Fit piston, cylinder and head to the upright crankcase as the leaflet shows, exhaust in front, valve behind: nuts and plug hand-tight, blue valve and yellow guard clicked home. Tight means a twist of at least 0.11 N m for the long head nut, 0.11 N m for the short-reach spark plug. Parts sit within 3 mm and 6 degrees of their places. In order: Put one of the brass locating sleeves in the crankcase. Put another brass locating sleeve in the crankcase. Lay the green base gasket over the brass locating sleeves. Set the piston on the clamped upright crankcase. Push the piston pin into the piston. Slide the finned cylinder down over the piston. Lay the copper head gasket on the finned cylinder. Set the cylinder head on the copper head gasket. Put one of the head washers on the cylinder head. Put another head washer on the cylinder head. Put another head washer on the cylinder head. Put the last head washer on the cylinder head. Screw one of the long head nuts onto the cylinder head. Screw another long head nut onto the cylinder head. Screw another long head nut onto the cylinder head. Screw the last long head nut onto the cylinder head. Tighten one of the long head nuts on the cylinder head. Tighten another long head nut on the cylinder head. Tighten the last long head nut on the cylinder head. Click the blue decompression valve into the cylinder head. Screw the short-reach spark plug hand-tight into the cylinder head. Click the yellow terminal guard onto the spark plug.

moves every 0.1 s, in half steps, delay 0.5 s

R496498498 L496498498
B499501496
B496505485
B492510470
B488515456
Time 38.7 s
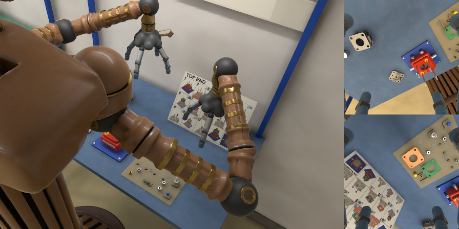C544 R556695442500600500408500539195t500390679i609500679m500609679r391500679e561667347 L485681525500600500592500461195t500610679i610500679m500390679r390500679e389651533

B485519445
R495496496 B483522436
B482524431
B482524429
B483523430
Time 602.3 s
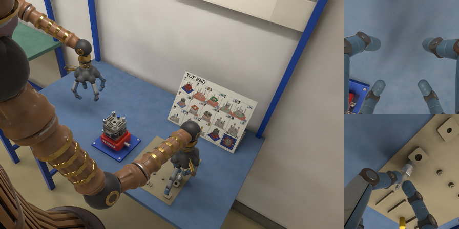C544 R534761430500600500415500552007t500487678i634500667m501513678r366500667e464679353 L406747542500600500437500577101t500560679i561500679m500440679r440500679e318619544

R500496497
R500494500
R500492500m499498499
R502492499
R502494499
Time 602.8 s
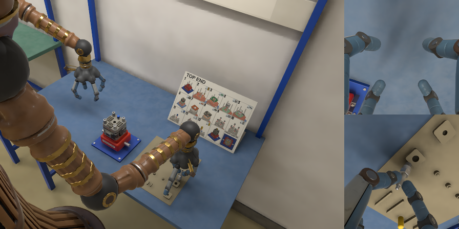C544 R534760429500600500415500552006t500487678i634500667m501513678r366500667e462680353 L406747542500600500437500577101t500560679i561500679m500440679r440500679e318619544

R500500497t500502502i512500490m499498502r488500491
Rm500498502
R498500497t500503501i510500492m500497501
R498498497t500502499m500498499
Rt500504498i497500503m500495497r501500500
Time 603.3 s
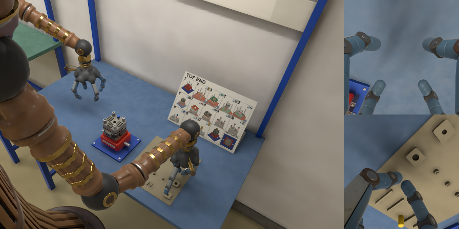C544 R534759429500600500415500552003t500488677i634500667m501511677r366500667e462679353 L406747542500600500437500577101t500560679i561500679m500440679r440500679e318619544

Rr502500501
R506502508t500501499i497500503m500498499r500500499
R516504523500502500500t500494500i501500499m500506500r495500496
R523506535t500488500i503500497m500512500r495500496
R525506538500502500500t500488501m500513501r495500496
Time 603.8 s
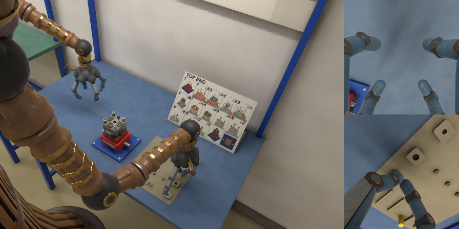C544 R534759429500600500415500552000t500491679i646500657m500509679r356500659e462679353 L406747542500600500437500577101t500560679i561500679m500440679r440500679e318619544

R525508538502504499500i504500496r495500496
R524510537t500497500i505500496
R516516525
R506522508i503500497
R500518500
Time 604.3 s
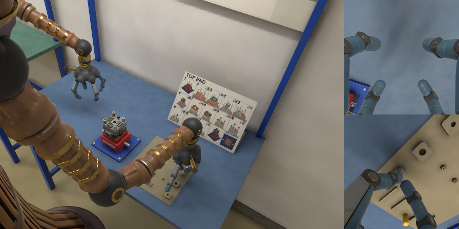C544 R537760434500600500415500553006t500486678i643500661m500512678r359500662e469677355 L406746542500600500437500577101t500560679i561500679m500440679r440500679e318619544

hold
hold
hold
R498500497t500501500m500499499
R496502495t500502499i498500502m500496498r499500499
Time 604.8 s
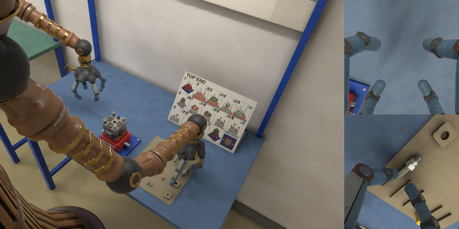C544 R542765442500600499416500555023t500479679i646500657m500522679r356500660e478672362 L406747542500600500437500577101t500560679i561500679m500440679r440500679e318619544

R498506494500498500500i494500505m500495498r501500501
R499508496t500501500i499500500m500499500r498500498
R499512496t500501500i497500502m500499500r500500499
R498516497t500499501i504500497m500502501r497500497
R499514498m500502501r495500496
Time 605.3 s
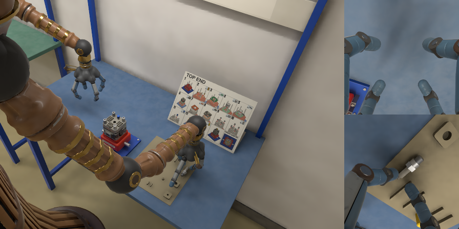C544 R542766442500600500416500555023t500479679i646500657m500521679r356500660e478672362 L406747542500600500437500577101t500560679i561500679m500440679r440500679e318619544

R499510498r495500496
R499506496r496500496
R499504496
hold
Rm500503502r496500496
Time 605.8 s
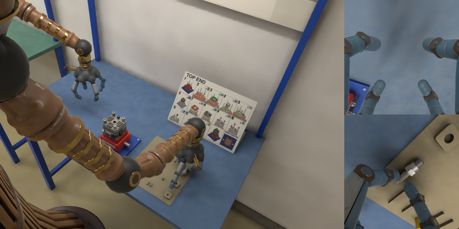C544 R542769442500600500416500554018t500480678i643500659m500518678r359500662e478672363 L406747542500600500437500577101t500560679i561500679m500440679r440500679e318619544

Rm500504502
Rr495500496
Rm499505502
Rr497500497
Rm499503502
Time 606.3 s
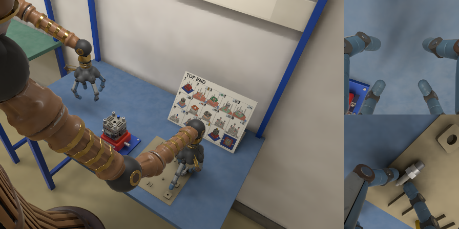C544 R542771442500600500416500554019t500480679i646500657m500518678r357500660e478671363 L406747542500600500437500577101t500560679i561500679m500440679r440500679e318619544

R495500494t500503499i498500502m499498500r503500502
R492500489i496500503m500498499r507500506
R493502490i495500504m500498499r507500506
Rt500500501i502500498m500502501r497500498
Rt500499501
hold
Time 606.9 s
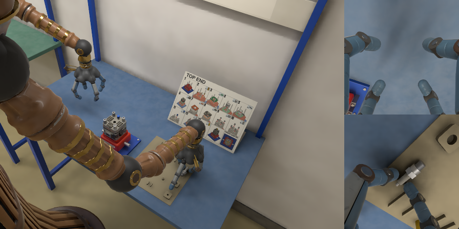C544 R542771442500600500416500554019t500480679i646500657m500518678r354500657e478671363 L406747542500600500437500577101t500560679i561500679m500440679r440500679e318619544

hold
hold
R499502496t500499501
Rt500504500m500496500
hold
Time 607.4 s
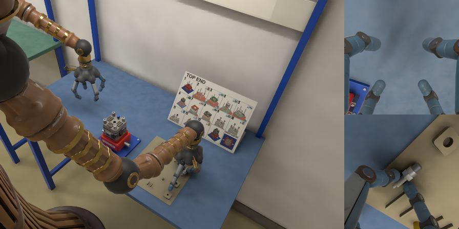C544 R541771441500600500416500554016t500482678i645500659m500518678r355500659e477672362 L406747542500600500437500577101t500560679i561500679m500440679r440500679e318619544

Rt500505500m500495500
R499502498t500505500m500495500
Rt500500499m500499500
Rt500501498i497500503m500497497r502500502
Ri494500505m499497497r504500503
Rt500504499m499496499r505500504
Rr504500503
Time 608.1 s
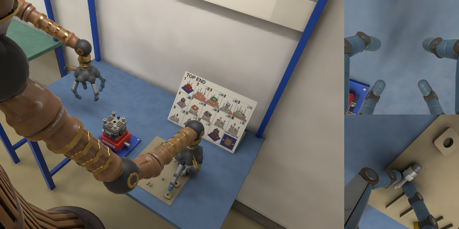C544 R541771441501600500416500554010t500485679i646500658m500515679r354500658e477672362 L406747542500600500437500577101t500560679i561500679m500440679r440500679e318619544

R498498497i495500504m500496499r506500505
R498498497
R498496497i495500503r505500504
R500492497
R499486496501504502500i498500501r501500500
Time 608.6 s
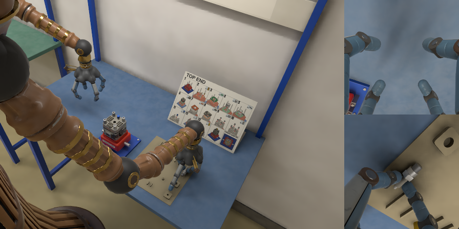C544 R541771441500600500416500554008t500486678i642500661m500514678r357500660e477672362 L406747542500600500437500577101t500560679i561500679m500440679r440500679e318619544

R500484493501512502500
R499488488500520500500r501500500
R501492487500526500500
R502496486500530500500
R502498486500530500500
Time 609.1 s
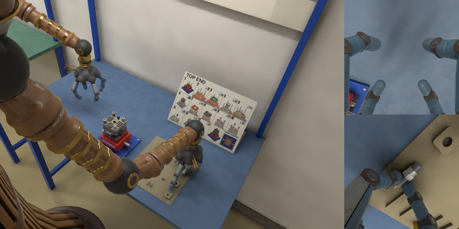C544 R541771441500600500416500554007t500487679i635500666m500514679r364500666e476673362 L406747542500600500437500577101t500560679i561500679m500440679r440500679e318619544

R501500487498530501500
R499500486498532501500
R501498484500532500500
R502498486500530500500
R502498486500530500500
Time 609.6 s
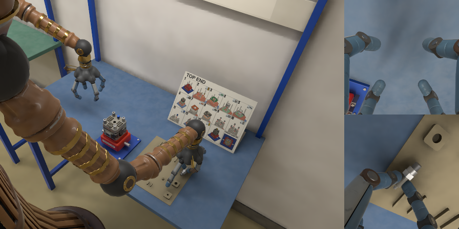C544 R541768439500600500428500570007t500487679i634500667m500514679r366500667e474674361 L406746542500600500437500577101t500560679i561500679m500440679r440500679e318619544

R502498486500530500500
R499498486499530498500
R499498486499532498500
R499500486500532500500
R502498486500530500500
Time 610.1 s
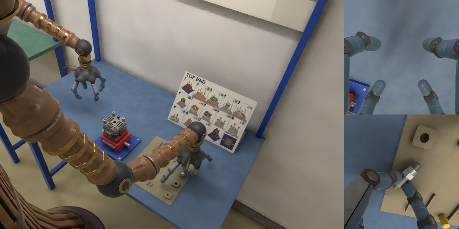C544 R541768435499600500452500588007t500487679i634500667m500514679r366500667e471675361 L406747542500600500437500577101t500560679i561500679m500440679r440500679e318619544

R502498486500530500500
R501498487500530500500
R502500486500530500500
R502500486500530500500
R501498484500532500500
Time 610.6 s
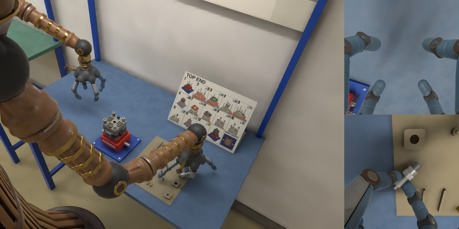C544 R542768432500600500481500598007t500487679i634500667m500514679r366500667e468677361 L406747542500600500437500577101t500560679i561500679m500440679r440500679e318619544

R499498486500532500500
R501498487500530500500
R501498487500530500500
R501498487500530500500
R502500486500530500500
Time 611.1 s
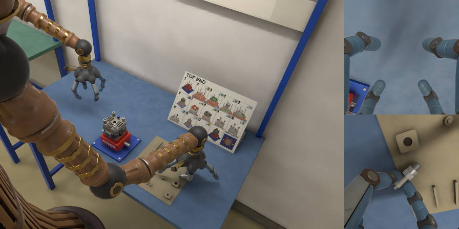C544 R542768429500600500510500599007t500487679i634500667m500514679r366500667e466678360 L406747542500600500437500577101t500560679i561500679m500440679r440500679e318619544

R501502487500526500500
R500510490500518500500
R501510494500510500500
hold
R500500497
